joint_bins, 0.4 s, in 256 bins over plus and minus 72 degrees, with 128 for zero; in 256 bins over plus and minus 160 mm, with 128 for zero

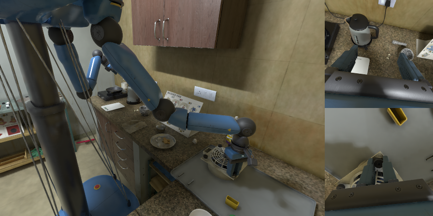R joints 65 33 59 0 -91 -118, 309 -712 822, 0 0 -100, -80 60 0, 21. L joints 28 10 134 27 -104 158, 513 338 1087, 70 -12 -71, -16 -99 0, 94. Torso joints 696. Base. Camera -283 -775 1326, 73 57 -39, 63 -78 3

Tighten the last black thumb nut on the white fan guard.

128 128 128 128 128 162 42 128 128 128 128 128 128 255 128 128 128 128
